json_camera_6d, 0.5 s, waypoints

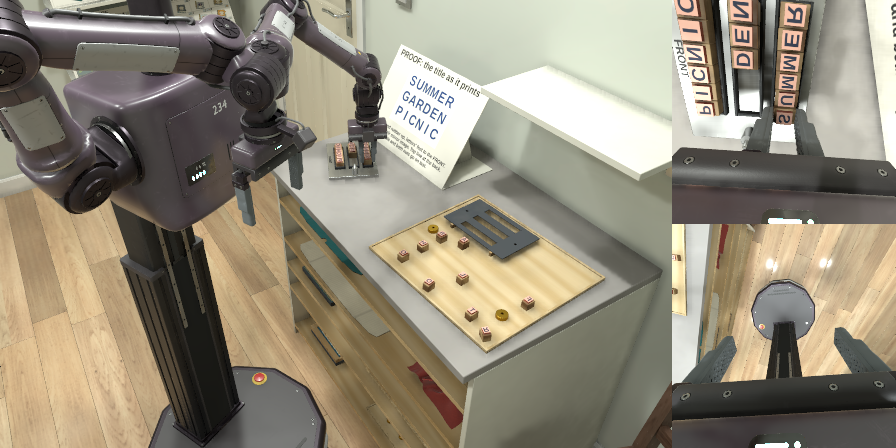R -103 -41 999, 4 79 62, -59 52 -62, 110. L 95 -199 1811, 4 79 61, 100 -7 1, 23. Base. Camera 1004, -4 -79 -62
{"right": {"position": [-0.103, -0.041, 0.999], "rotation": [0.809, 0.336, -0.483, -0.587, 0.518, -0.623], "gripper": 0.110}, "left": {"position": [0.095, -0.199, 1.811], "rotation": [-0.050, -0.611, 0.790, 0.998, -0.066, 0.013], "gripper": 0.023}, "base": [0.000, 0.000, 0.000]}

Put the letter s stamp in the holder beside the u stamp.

{"right": {"position": [-0.104, -0.041, 0.998], "rotation": [0.809, 0.335, -0.484, -0.587, 0.518, -0.622], "gripper": 0.110}, "left": {"position": [0.095, -0.195, 1.814], "rotation": [-0.050, -0.612, 0.789, 0.998, -0.065, 0.013], "gripper": 0.038}, "base": [0.000, 0.000, 0.000]}
